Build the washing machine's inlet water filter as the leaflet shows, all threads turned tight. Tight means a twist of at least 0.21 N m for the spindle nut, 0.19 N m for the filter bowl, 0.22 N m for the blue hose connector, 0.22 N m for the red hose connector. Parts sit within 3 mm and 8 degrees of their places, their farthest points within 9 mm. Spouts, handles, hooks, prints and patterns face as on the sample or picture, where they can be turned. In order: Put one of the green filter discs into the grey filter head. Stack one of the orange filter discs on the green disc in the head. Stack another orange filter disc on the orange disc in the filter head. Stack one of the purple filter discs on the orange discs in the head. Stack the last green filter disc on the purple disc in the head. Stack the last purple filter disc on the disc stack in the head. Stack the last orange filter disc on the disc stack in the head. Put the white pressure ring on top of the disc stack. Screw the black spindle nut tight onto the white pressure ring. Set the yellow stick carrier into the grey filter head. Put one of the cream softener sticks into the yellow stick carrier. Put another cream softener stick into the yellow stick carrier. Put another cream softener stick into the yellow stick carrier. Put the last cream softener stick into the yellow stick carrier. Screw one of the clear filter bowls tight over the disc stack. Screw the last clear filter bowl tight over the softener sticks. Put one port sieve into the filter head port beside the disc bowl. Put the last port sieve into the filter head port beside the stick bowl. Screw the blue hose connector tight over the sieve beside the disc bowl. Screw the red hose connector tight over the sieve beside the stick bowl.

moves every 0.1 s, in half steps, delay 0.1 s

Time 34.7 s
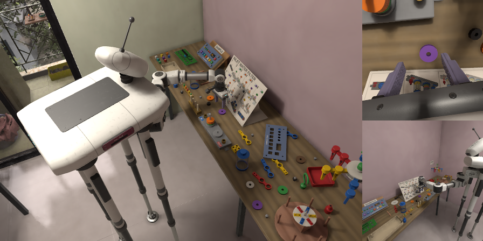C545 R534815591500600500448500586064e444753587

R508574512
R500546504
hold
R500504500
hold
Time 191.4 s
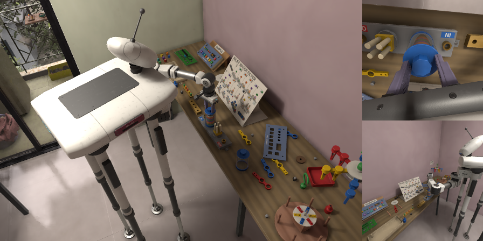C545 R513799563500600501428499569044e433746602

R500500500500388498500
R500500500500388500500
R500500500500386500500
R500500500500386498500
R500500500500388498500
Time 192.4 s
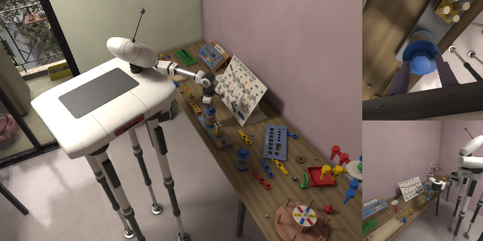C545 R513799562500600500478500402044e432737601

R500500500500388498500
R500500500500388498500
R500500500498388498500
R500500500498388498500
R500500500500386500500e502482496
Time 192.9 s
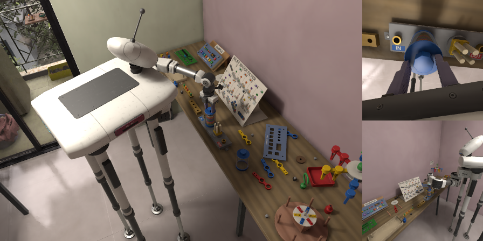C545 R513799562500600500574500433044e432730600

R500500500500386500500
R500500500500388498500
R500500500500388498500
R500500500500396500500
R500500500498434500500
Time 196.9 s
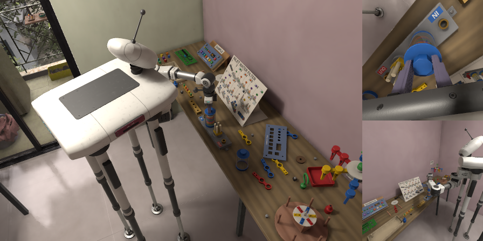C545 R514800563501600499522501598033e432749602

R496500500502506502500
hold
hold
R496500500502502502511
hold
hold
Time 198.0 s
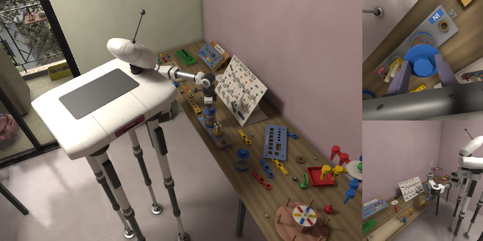C545 R513800563500600500503500600043e432748602

R500500500500388498500e498494500
R500500500500388498500
R500500500498388498500
R500500500498388500500
R500500500500386500500
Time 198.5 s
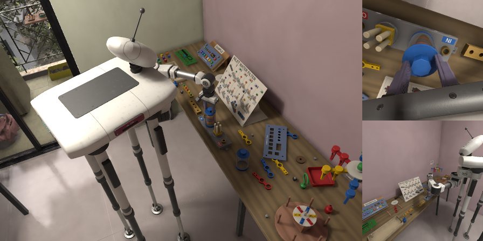C545 R513800563500600500415500553043e432745602

R500500500500388498500
R500500500500388498500
R500500500498388498500
R500500500498388498500
R500498500500388500500
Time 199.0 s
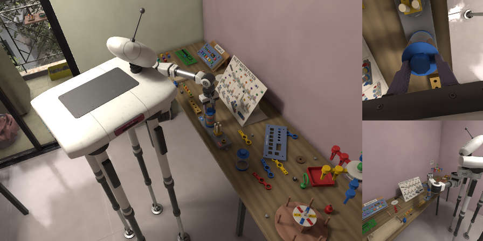C545 R513800563500600500412500452043e432741602

R500498500500386500500
R500500500500386498500
R500500500500388498500
R500500500498388498500
R500500500498388498500
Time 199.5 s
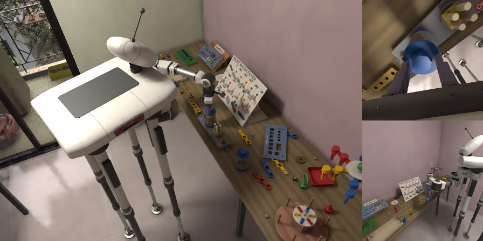C545 R513799562500600500499500400043e432736601

R500500500500388500500
R500500500500388500500
R500500500500388498500e500486496
R500500500500388498500
R500500500500388498500
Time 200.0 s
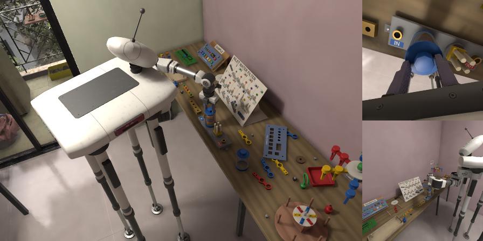C545 R513800562500600500586500450043e432731600

R500500500498388498500
R500500500498388500500
R500500500500394500500
R500500500500434500500
R500500500500476500478
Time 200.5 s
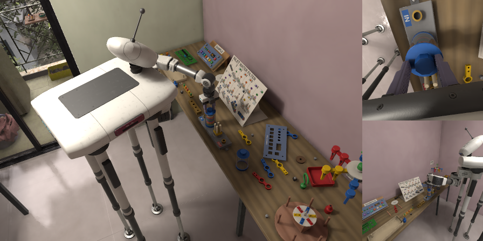C545 R513800562500600501589500545043e432724599

hold
hold
hold
hold
hold
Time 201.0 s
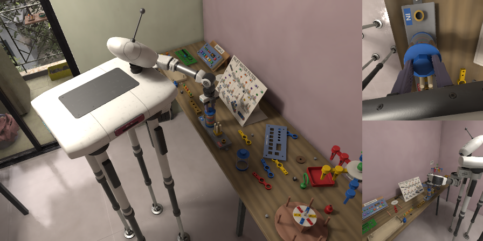C545 R514800563500600501587500549033e433723598

R496500498500510500500
R496500498500550502500
R496500496500592502500e498526506
R494500496500612502500
R494500496500616502500
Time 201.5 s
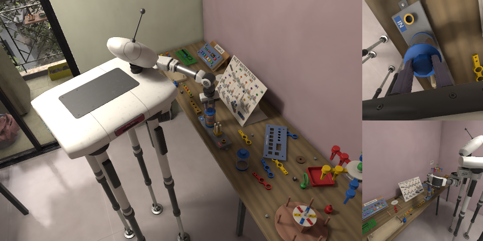C545 R514800563501600501600499506033e432726599

R494500496500618504500
R492500496502618504500
R492500496502618504500e498526506
R490500498500618504500e500528504
R490500498500618506500e502522504
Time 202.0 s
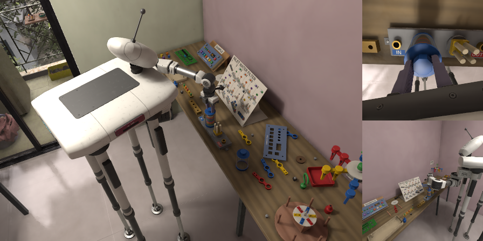C545 R514800563502600500551499414033e432733600

R490500498502618506500e502518504
R490500498502616504500
R490500500504616504500
R490500500504618504500
R490500502504618504500
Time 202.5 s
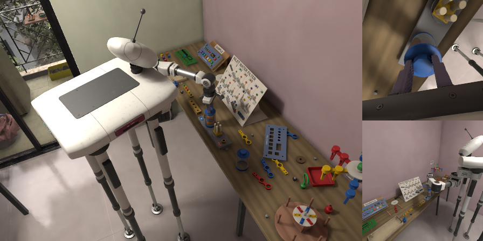C545 R514800562501600499448500414033e432739601

R490500502504618504500
R492500502504618502500e498518502
R492500502504616502500e498520502
R492500502504614502500
R492500502504598502500
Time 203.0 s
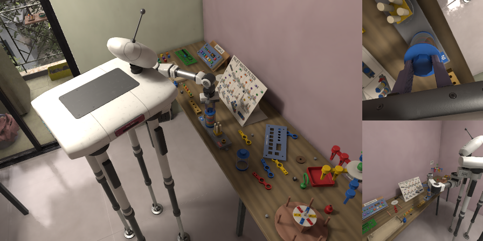C545 R514800562501600499400501506033e432743602

R494500502502582502500
R494500502502574502500
R494500500502568502500
R492500500500546502500
hold
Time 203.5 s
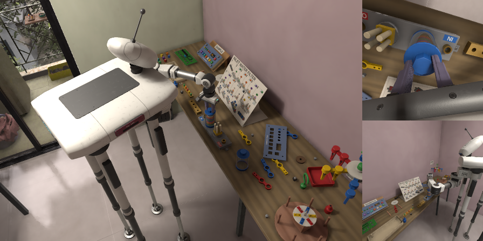C545 R514800562501600500426501567033e432745602

hold
hold
R494500500502520502500
R494500500502536502500
R494500502500528502500
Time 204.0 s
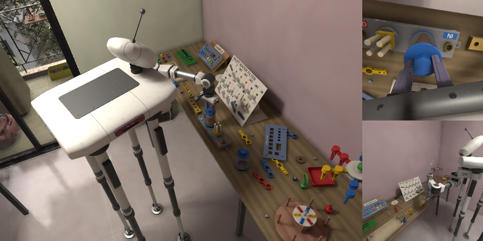C545 R514800562501600500434501575033e432745602

hold
hold
R496500502502504502511
hold
hold
hold
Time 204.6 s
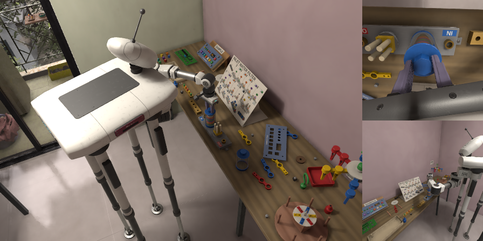C545 R514800562501600500440500580038e432746602

R498496500
R500476498
R502456494500496500500
R515456470500470500500
R529468441498442500503
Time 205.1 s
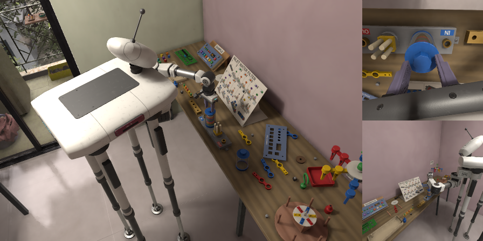C545 R513795562500600501440500580044e433743602

R538482423498424500500
R540496417500414500500
R540502413500410500500
R542502411498410498500
R542500413498410498500
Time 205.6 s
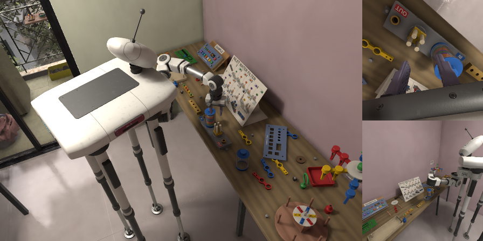C545 R523791542499600501403499523047e455732601

R540500413498410498503
R542500413498410498500
R540502413498410498500e595470452
R542500413498410498500e593474446
R542500413498410498500e593502450
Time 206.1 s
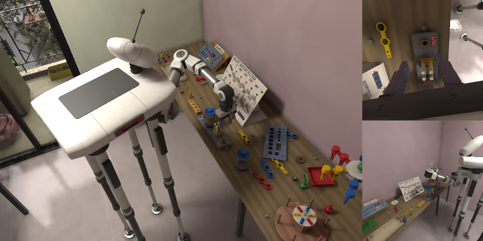C545 R534791518500600501418500442050e482721591

R540500413498410498500e589508446
R540502413498410500503e582498436
R540502413498410500500e578510436
R540502415500412498504e572512434
R538512421500418498500
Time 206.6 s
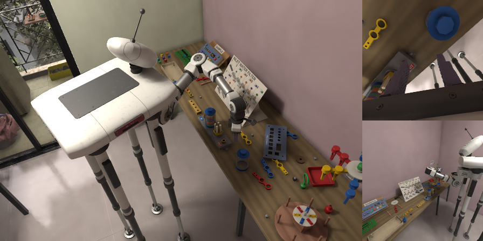C545 R545791495499600500489500401050e505722575

R532522433498430498500
R517534462498458498500
R506540488
R500528500
hold
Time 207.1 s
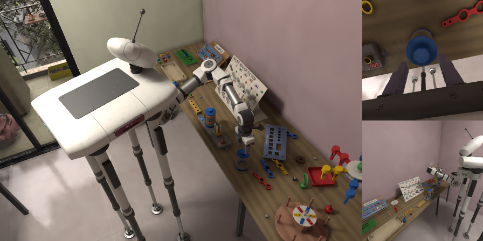C545 R551798481500600500538500407054e517723562

hold
hold
R502512502
R502526502
R502532502
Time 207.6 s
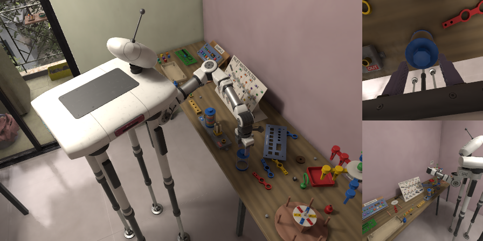C545 R551802481500600500537500407054e517724562

R500528502
R500518502
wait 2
R500498500500500500468
hold
R500500500
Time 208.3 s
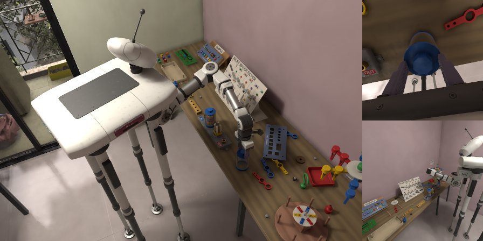C545 R552806481500600500537500407054e518727562

hold
hold
hold
hold
hold
R500476500
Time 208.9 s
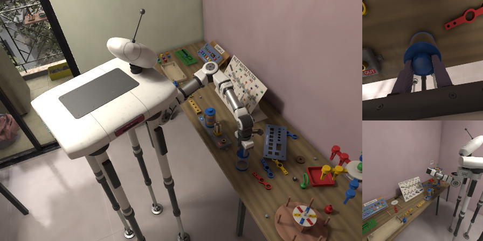C545 R552806481500600500537500407033e518727562

R500450500
R498418506
R490400516e476476519
R475410547e461496547
R462434579500498502500e438496570
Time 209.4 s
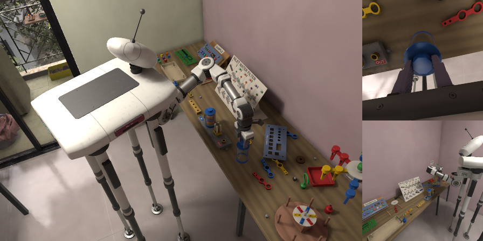C545 R550788484501600500537500407033e514721565

R455454601e416492580
R449464607e404496580
R447470607
R449470609
R449470609
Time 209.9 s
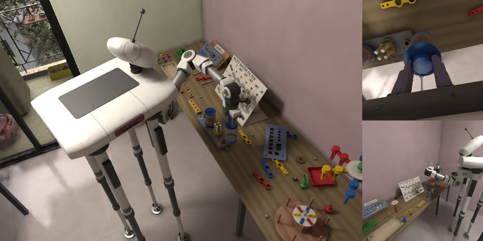C545 R537776511500600500538500407033e491720585

R447470609
R449472605e381506539
R454480597e391508529
R470508561
R489534522
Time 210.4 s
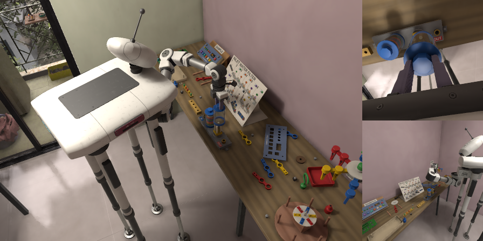C545 R524769538500600500538499408033e460722598

R500530504
hold
hold
hold
R498514500
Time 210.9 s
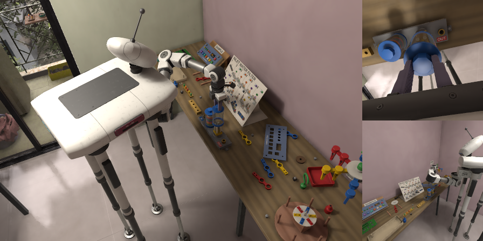C545 R524774539500600500538500407033e457725599

R494530502502502500500
R496548504
R498558502
R500554500
R500542500
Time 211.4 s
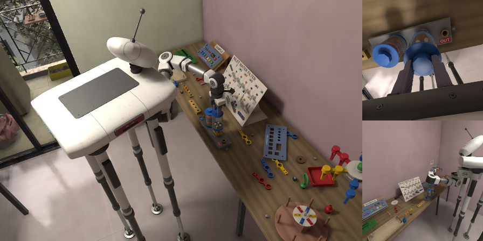C545 R523785540500600501537501407033e457729600

R500522500
R500506500
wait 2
R500506500498498500500
R502514498
R502518500
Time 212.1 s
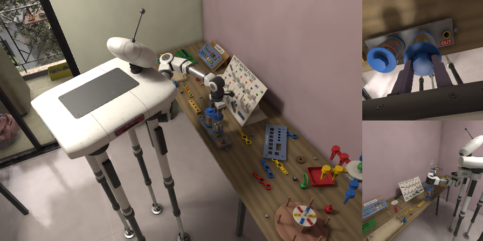C545 R523790540500600500538500407033e457731601

R500518500
R500518500
R500516500
R500516500
R500516500
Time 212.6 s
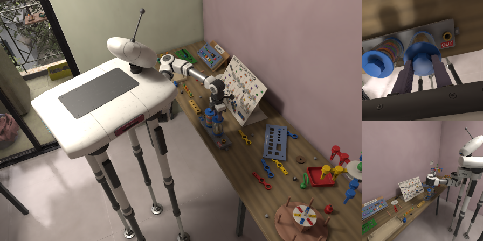C545 R523795540500600500538500407033e457734601

R500510500
hold
hold
R500502500
R500506500500506500500
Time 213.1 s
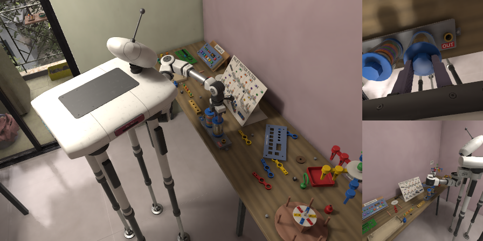C545 R523797540500600500538500407033e457735601

R500506500500544500500
R500504500502586500500e502524504
R500504500502606500500
R500502500502610500500
R500502500502610500500
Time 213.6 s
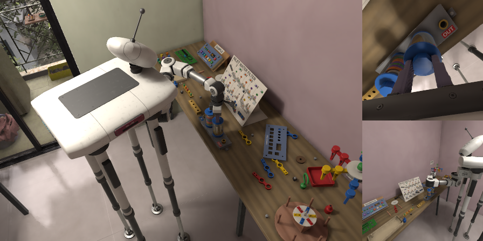C545 R523798540500600500476500403033e458739602

R500502500502610500500
R500502500502610500500e506522500
R500502500502612500500
R500502500502612500500
R500502500502610498500
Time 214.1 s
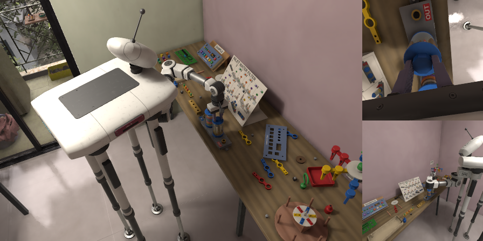C545 R523798540500600499404499471033e458744602

R500502500502608498500
R500500500502610498500
R500500500502610498500e502520500
R498500500502608498500
R498500500502608500500
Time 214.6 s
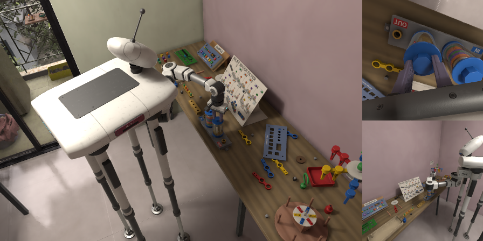C545 R524798540500600500425500566033e459747602

R498500500502610500500
R498500500502610500500
R498500500502608500500e504514498
R498500500502608500500
R498498500502602500500
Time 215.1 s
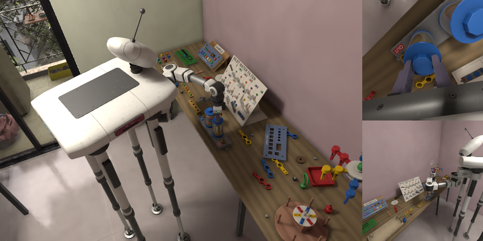C545 R524798540501600499517501598033e459751602

R498498500502564500500
R498498500502524500500
hold
hold
R498500500502498500511
hold
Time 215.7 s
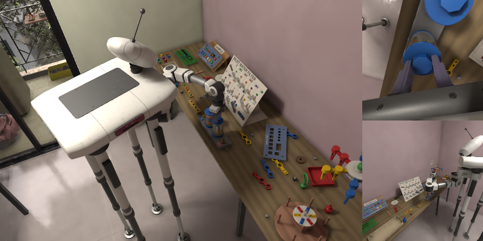C545 R524798539500600499554501584033e459752602

hold
hold
R500498502502492500500
R500500502502452500500
R500500500500410500500
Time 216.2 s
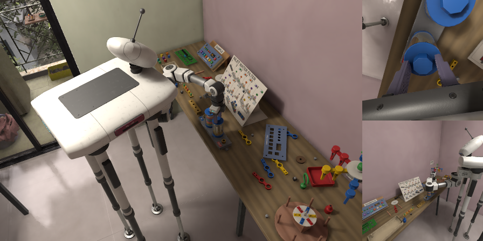C545 R523798540500600500548500588044e459752602

R500500500498392500500e502496498
R500500500498388500500
R500500500498388500500
R500500500500388500500
R500500500500388500500
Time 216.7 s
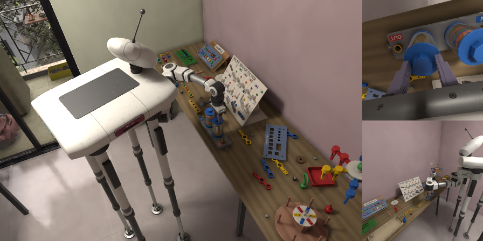C545 R523798540500600500451500587044e459749602

R500500500500388498500
R500500500498388498500e498490498
R500500500498388500500
R500500500498386500500
R500500500500386500500
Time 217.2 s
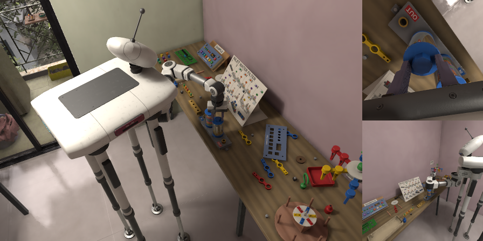C545 R523798540500600500400500500044e458745602

R500500500500388500500e496488502
R500500500498388498500
R500498500498388498500
R500498500498388500500
R500500500500388500500
